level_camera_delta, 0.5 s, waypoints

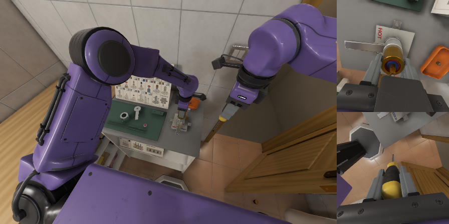R 194 296 215, 0 100 0, 55 0 83, 30. L 81 531 379, 0 100 0, 25 0 97, 45. Base. Head 14 54. Camera 653, 0 81 58, 100 0 0

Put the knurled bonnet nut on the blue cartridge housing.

R500499500500500500490 L499501500500602500490 B500500500 E499500
